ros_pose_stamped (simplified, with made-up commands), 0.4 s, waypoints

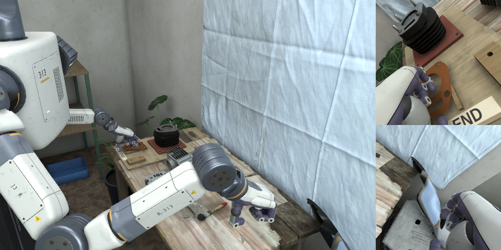R 648 -255 253, 4 1 -100, 92 40 5, 22, tips 16 21 107, 17 73 108, 6 44 74, -10 40 66, -22 39 60. L 210 504 17, 0 0 -100, -87 -49 0, 29, tips 16 -17 107, 16 -77 107, 7 -43 74, -10 -40 66, -21 -39 59. Base. Camera 499 -807 764, 0 91 -42, 100 -1 0
right_pose: {position: {x: 0.6484, y: -0.2549, z: 0.2535}, orientation: {x: 0.547, y: 0.837, z: 0.017, w: 0.015}}
right_gripper: {position: 0.0223}
right_thumb: {thumb_x: 0.0163, thumb_y: 0.0208, thumb_z: 0.1066}
right_index: {index_x: 0.0168, index_y: 0.0726, index_z: 0.1076}
right_middle: {middle_x: 0.0065, middle_y: 0.0436, middle_z: 0.0743}
right_ring: {ring_x: -0.0101, ring_y: 0.0404, ring_z: 0.0657}
right_little: {little_x: -0.0215, little_y: 0.0393, little_z: 0.0595}
left_pose: {position: {x: 0.2101, y: 0.5039, z: 0.0171}, orientation: {x: -0.862, y: 0.507, z: -0.001, w: 0.001}}
left_gripper: {position: 0.0285}
left_thumb: {thumb_x: 0.0159, thumb_y: -0.0168, thumb_z: 0.1070}
left_index: {index_x: 0.0163, index_y: -0.0774, index_z: 0.1074}
left_middle: {middle_x: 0.0066, middle_y: -0.0433, middle_z: 0.0739}
left_ring: {ring_x: -0.0097, ring_y: -0.0403, ring_z: 0.0659}
left_little: {little_x: -0.0214, little_y: -0.0391, little_z: 0.0594}
base: {forward: 0.0000, left: 0.0000, turn_left: 0.000}

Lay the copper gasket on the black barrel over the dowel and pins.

right_pose: {position: {x: 0.6483, y: -0.2549, z: 0.2534}, orientation: {x: 0.547, y: 0.837, z: 0.017, w: 0.015}}
right_gripper: {position: 0.0226}
right_thumb: {thumb_x: 0.0163, thumb_y: 0.0208, thumb_z: 0.1065}
right_index: {index_x: 0.0168, index_y: 0.0724, index_z: 0.1076}
right_middle: {middle_x: 0.0065, middle_y: 0.0436, middle_z: 0.0744}
right_ring: {ring_x: -0.0101, ring_y: 0.0404, ring_z: 0.0658}
right_little: {little_x: -0.0213, little_y: 0.0393, little_z: 0.0596}
left_pose: {position: {x: 0.2100, y: 0.5041, z: 0.0175}, orientation: {x: -0.862, y: 0.507, z: 0.000, w: 0.002}}
left_gripper: {position: 0.0203}
left_thumb: {thumb_x: 0.0170, thumb_y: -0.0228, thumb_z: 0.1060}
left_index: {index_x: 0.0163, index_y: -0.0724, index_z: 0.1074}
left_middle: {middle_x: 0.0066, middle_y: -0.0433, middle_z: 0.0740}
left_ring: {ring_x: -0.0097, ring_y: -0.0404, ring_z: 0.0657}
left_little: {little_x: -0.0212, little_y: -0.0391, little_z: 0.0593}
base: {forward: 0.0000, left: 0.0001, turn_left: 0.000}
